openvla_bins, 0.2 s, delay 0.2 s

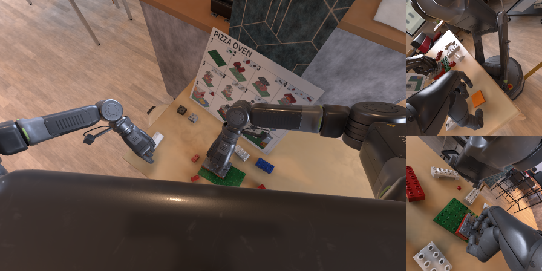R 70 102 674, 0 39 92, -49 80 -33, 8, tips 18 29 107, 18 61 109, 6 44 67, -10 41 60, -22 40 54. L -230 74 712, 1 40 92, -74 -62 28, 37, tips 15 -11 114, 15 -83 114, 6 -43 75, -10 -40 66, -21 -39 60. Base. Head 5 66. Camera 694, 0 -40 -92

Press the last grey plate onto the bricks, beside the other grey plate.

129 131 133 127 128 128 11 128 128 128 128 128 128 128 128 128 128 128 128 128 128 128 128 128 128 128 128 128 98 128 128 128 128 128 128 128 128 128 128 128 128 128 128 128 128 128 128 128 128
